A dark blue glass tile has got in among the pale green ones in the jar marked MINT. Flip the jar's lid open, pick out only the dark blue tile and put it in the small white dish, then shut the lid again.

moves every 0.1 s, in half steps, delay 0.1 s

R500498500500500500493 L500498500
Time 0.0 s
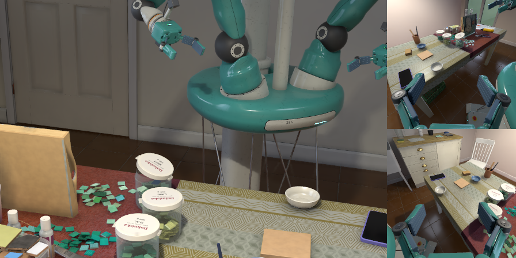C522 R498620683560538430426495433096e514549739 L624633694421531447446505584096e664560771

R495506494502502501500
R487518484503504502477
R475534470506508502500
R460548455508512503475
R452560447511516505500
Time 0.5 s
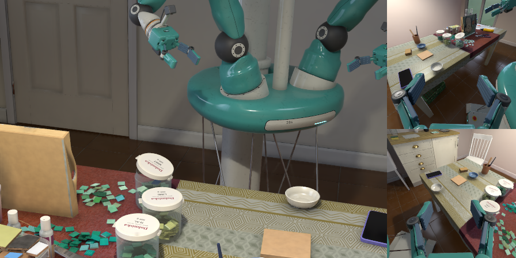C522 R493628677556542428422496437068e507551737 L624633694421531447446505584096e665560771

R448566445514516505471
R445566442514518505500
R442568443513518506474
R444568444513518506500
R444566444511518505474
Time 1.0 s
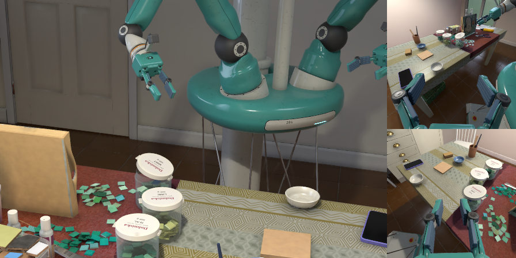C522 R479647661543553427414500449023e492560728 L624633694421531447446505584096e665560771

R445566442511518505500
R447568443513518506487
R449568440513518506500
R450566439513518506500
R455564439511516505500
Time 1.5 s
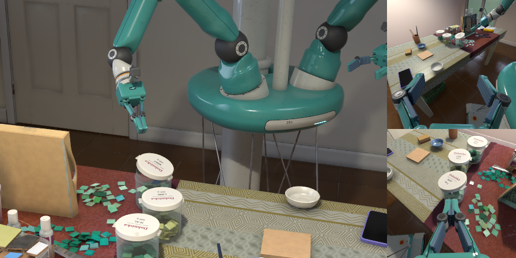C522 R465666644529563428407501463000e481572716 L624633694421531447446505584096e664560771

R461562441507512505500
R469550449505508503500
R479534464
R488516482
R495504494
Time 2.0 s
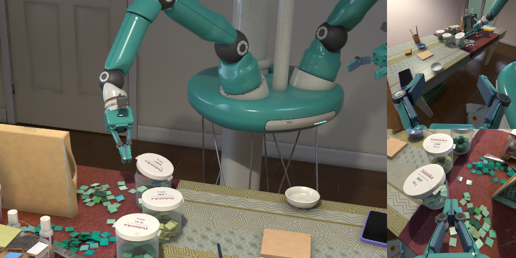C522 R458678633524567430405501469000e476584707 L624634694421531447446505584096e664560771

hold
hold
hold
hold
hold
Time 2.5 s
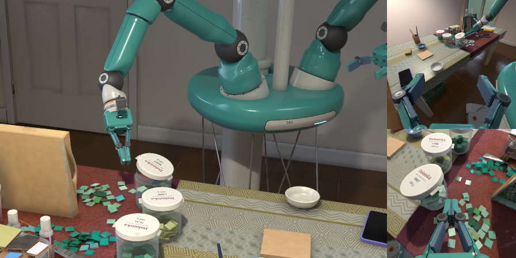C522 R458678633523567429405500469000e476584707 L624633694421531447446505584096e665560771

R500494503
hold
hold
hold
R512500494
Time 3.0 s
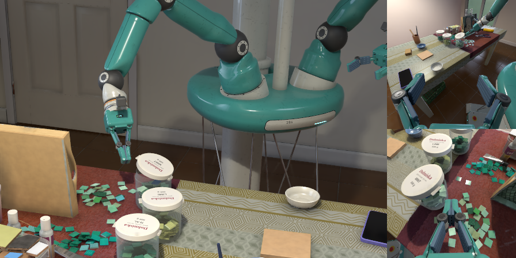C522 R458678633523567429405500469000e476583707 L624633694421531447446505584096e665560771

R524500490
R530494489
R530488489502502501500
R526478491
R522468489502500501500
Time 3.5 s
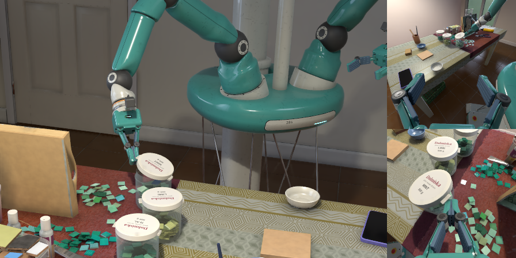C522 R465676630522568430405500470000e480580707 L624633694421531447446505584096e665560771

R527458485
R535454481503500500500
R545452478504500501500
R553456473
R558466470502500501500
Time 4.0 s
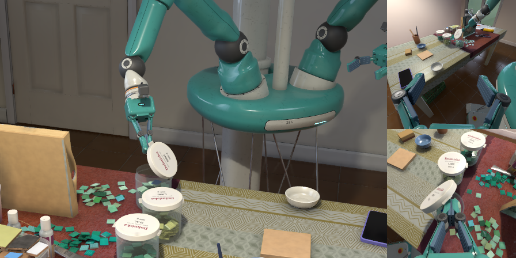C522 R476664624522570431405500470000e488572708 L624633694421531447446505584096e665560771

R559478468502500501500
R562492467503498500500
R561502469503498500500
R553510473502500501500
R542514478502500501500
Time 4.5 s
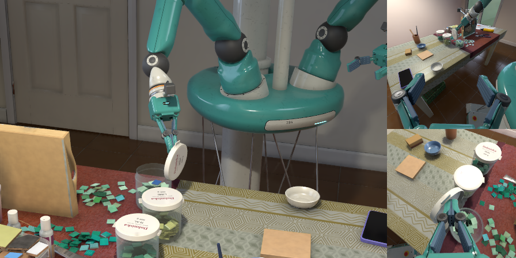C522 R492663616521571433405500469000e494571704 L624634694421531447446505584096e664560771

R524510487
R505504496500500500510
R482498512503502500506
R462496523503506500517
R452500530506516502500
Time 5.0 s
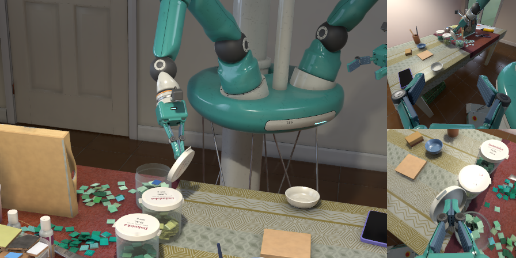C522 R491665616520573434404500471004e493571703 L624634694421531447446505584096e665560771

R450510533512524501523
R450512533513528502500
R453514533515528503500
R466510525510522502500
R477504516506514502500
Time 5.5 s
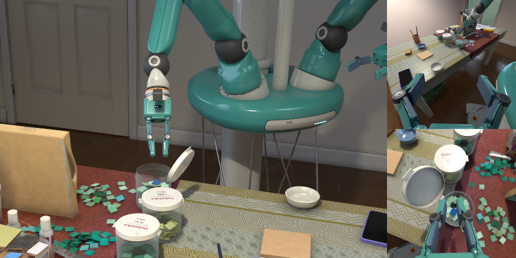C522 R479668624504580440400500494027e493570706 L624633694421531447446505584096e665560771

R489502509
R495498504502502501500
R499498502
hold
hold
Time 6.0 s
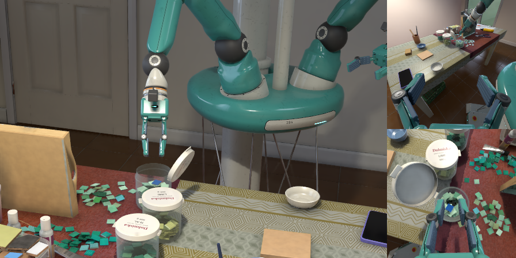C522 R477669625502581441400500497027e493569707 L624634694421531447446505584096e665560771

hold
R502498501
R502500501
hold
hold
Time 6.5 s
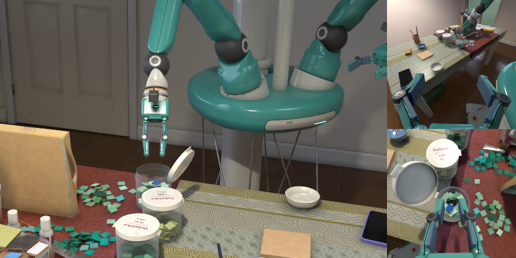C522 R477669625502581441400500497027e493570707 L624633694421531447446505584096e665560771

hold
R500498500502506501500
R500500500502512504500
R501502498503514507500
R499500494500518507500
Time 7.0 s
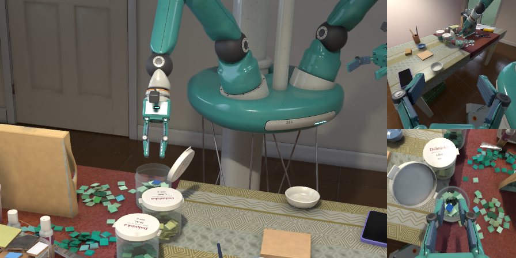C522 R478670625495581442400497504027e494569706 L624634694421531447446505584096e665560771

R498502496501520508500
R498506499508524510500
R498506499512528511500
R500506500517528507500
R502506501520524502500
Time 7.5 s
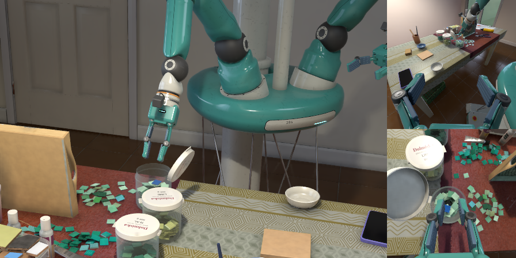C522 R477672624476584452404487526027e497570702 L624634694421531447446505584096e664560771

R500506500523522494500
R502506501524520487500
R504506501521516480500
R506506499518514474500
R504506498514512473500
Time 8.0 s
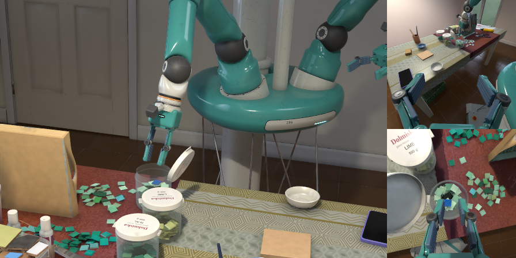C522 R478674624482595474408493539027e498575696 L624634694421531447446505584096e664560771

R504512498509510477500
R501524498508508486500
R498536496507508493500
R498540496507508497500
R498534496506508499500
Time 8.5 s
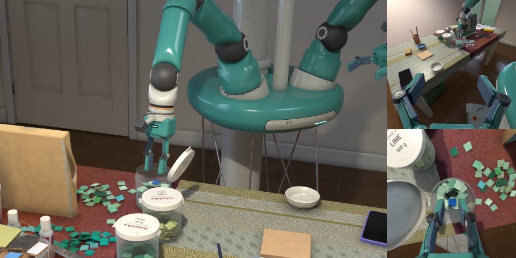C522 R478682623492598483412501547027e496582690 L624634694421531447446505584096e665560771

R498518499
hold
R499498502
hold
hold
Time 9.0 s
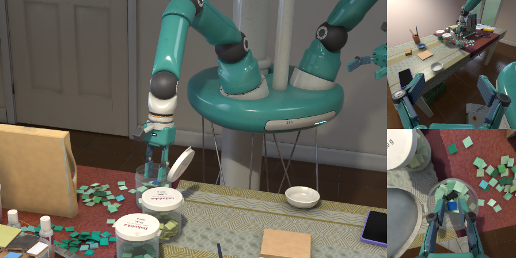C522 R478684623492598485413500549027e495584689 L624633694421531447446505584096e665560771

R500498500
R500502500
R497510500501502498500
R496516499
R497516498501502498500
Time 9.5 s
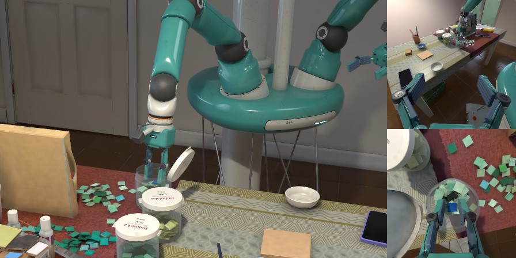C522 R477687623492599485413500549027e495586688 L624634694421531447446505584096e665560771

R498512499
hold
hold
R500498500500500500488
hold
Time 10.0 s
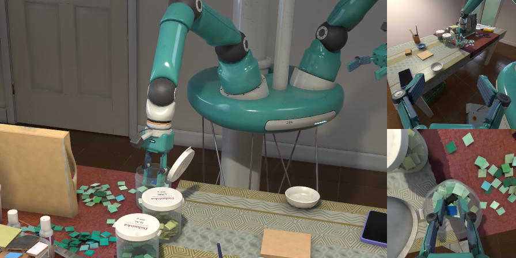C522 R477688622492599486413501550027e495588687 L624633694421531447446505584096e665560771

hold
hold
hold
hold
hold
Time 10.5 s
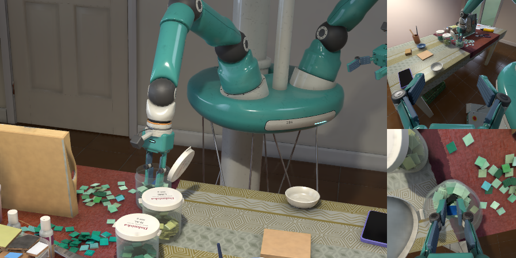C522 R477688622492599486413501550019e495588687 L624634694421531447446505584096e665560771

hold
hold
hold
R500492503
R500486503
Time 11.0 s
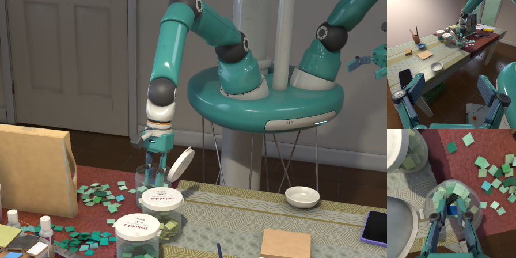C522 R477688623492599486413501550019e495587687 L624634694421531447446505584096e665560771

R500474503
R502464504
R502450504
R503442507
R503448507
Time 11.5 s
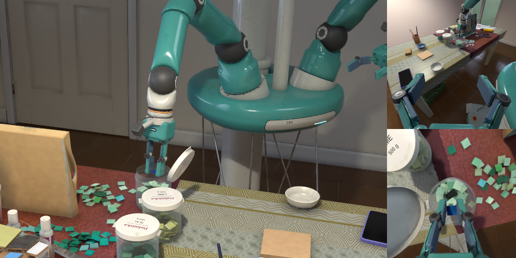C522 R478678623492599485413501550019e496581691 L624634694421531447446505584096e665560771

R502462504
R502480501
R500492500
hold
hold
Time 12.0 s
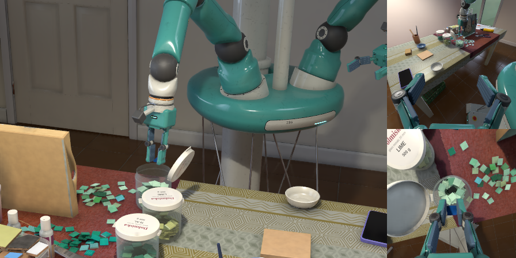C522 R478673624492599486413501550019e497579693 L624634694421531447446505584096e665560771

hold
R514498512499500502500
R533500523496498502500
R557502537492498504500
R577504547489498505500
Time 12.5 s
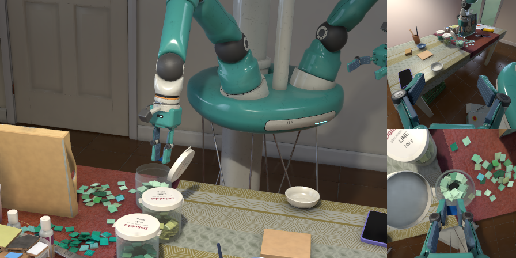C522 R485673629491598483413500549019e499574696 L624634694421531447446505584096e665560771

R591508544488496506500
R598512534488496506500
R603516523487498505500
R605516514485498507500
R604518504485496507500
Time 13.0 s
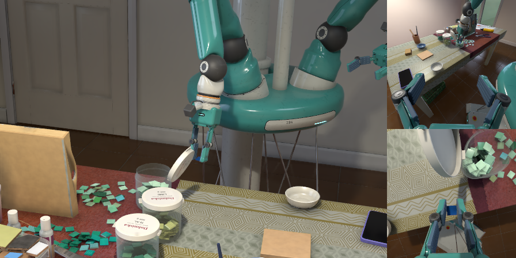C522 R512677637485594470411500546019e508567699 L624634694421531447446505584096e665560771

R603520496487496505500
R603520489487498505500
R604520487487498505500
R605518486487498505500
R605518483485498507500
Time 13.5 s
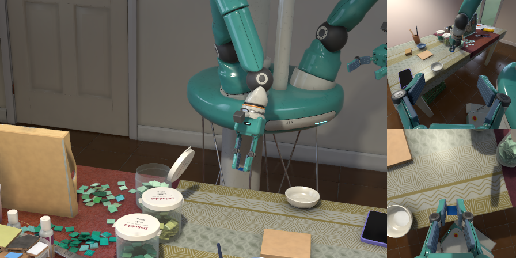C522 R541683634481589458410500543019e524572689 L624634694421531447446505584096e664560771

R604520484485496507500
R605520486487496505500
R603516489487496505500
R599516494487496505500
R582518498489496505500
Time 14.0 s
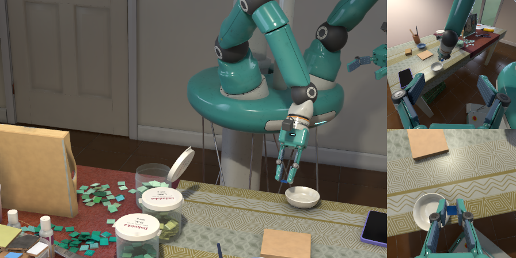C522 R569689631477581447408500540019e548582682 L624634694421531447446505584096e664560771

R558520497492498504500
R527530492
R505538489
R495534489498498499500
R497522493
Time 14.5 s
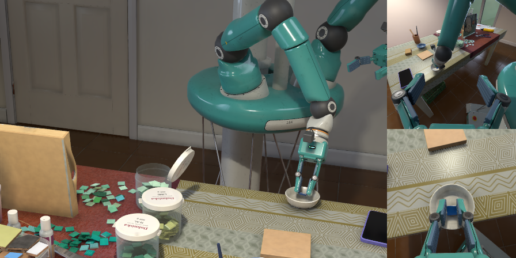C522 R577698629476579444408499539019e556591678 L624634694421531447446505584096e664560771

R498508499
hold
R499498502
hold
R500498500500500500510
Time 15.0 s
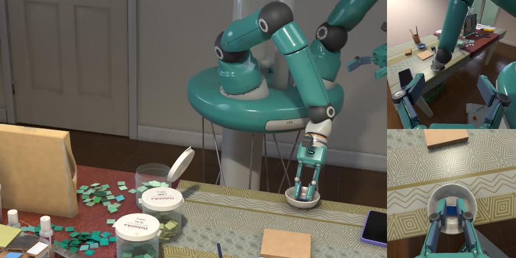C522 R577699628476579443408500539019e556592678 L624634694421531447446505584096e665560771

R500496500500500500507
R499496502
hold
hold
hold
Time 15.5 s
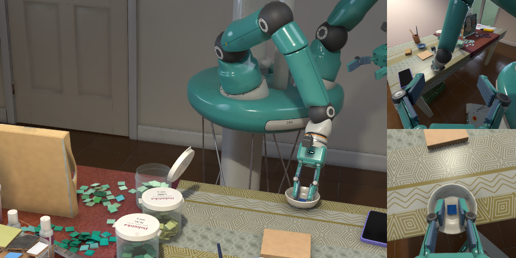C522 R577699628476579443408500539026e556592678 L624634694421531447446505584096e665560771

R499496502
R501482506
R500464510500502500497
R486456502500506500500
R464456492499510502492
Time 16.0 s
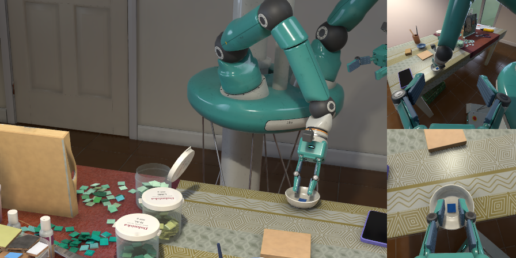C522 R576693629475579444409500540025e555587680 L624634694421531447446505584096e665560771

R438454481497514500500
R421450474496518502495
R410452472498520503500
R407456472498522503495
R405458473496522502500
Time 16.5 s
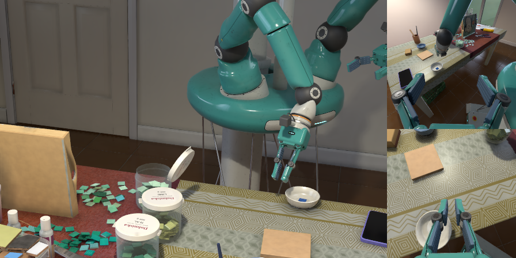C522 R555681622464577447417499555009e541580682 L624634694421531447446505584096e665560771

R403460471496522502500
R403462471498522503500
R405462473497520505492
R405462473495520504500
R405462473496522502500
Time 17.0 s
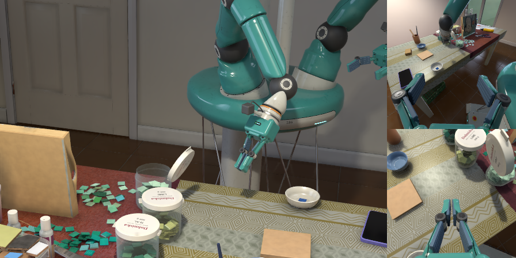C522 R528672614453574453429500570000e528577684 L624634694421531447446505584096e665560771

R407462472496520502500
R417464476498518503500
R437470483498514503500
R459478489498510503500
R482488495
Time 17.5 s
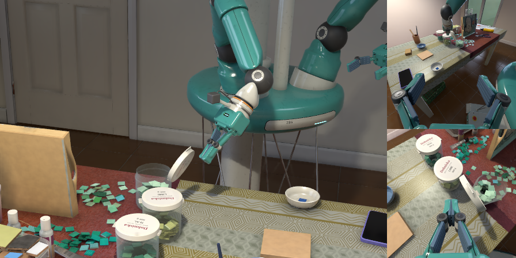C522 R509664608444572459441500580000e521577685 L624633694421531447446505584096e665560771

hold
R499498502500500500500
hold
R498498503
R487496508
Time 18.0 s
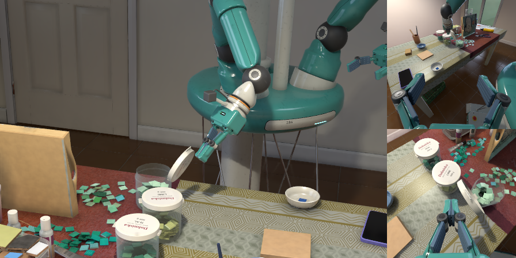C522 R508663608444572459441500581000e520577685 L624634694421531447446505584096e665560771

R474492516
R461486521498500499500
R452480527
R444480532
R437486534
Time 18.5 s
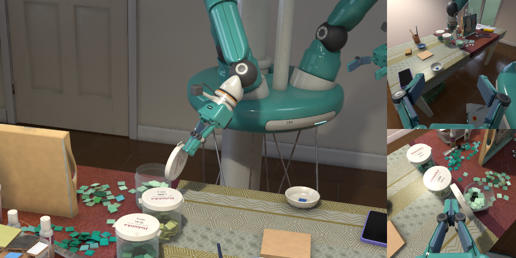C522 R497660614444572459441501581000e514572691 L624634694421531447446505584096e665560771

R433498536
R434512535
R440526534
R445536530
R456544525
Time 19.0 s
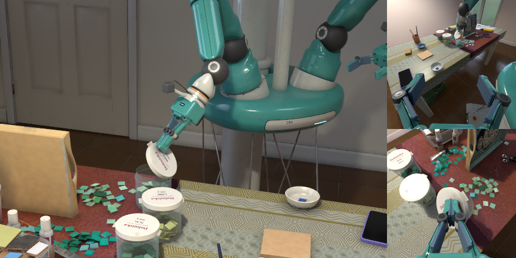C522 R480665623444572459441501581000e505571696 L624634694421531447446505584096e665560771

R467548519
R480538511
R488528506
R492520504
R495518504
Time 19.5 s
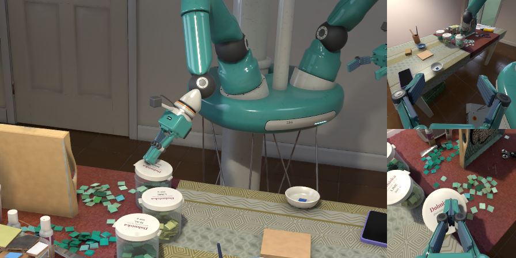C522 R475675626444572459441501581000e502575693 L624633694421531447446505584096e665560771

R496518502
R497518500
hold
hold
hold
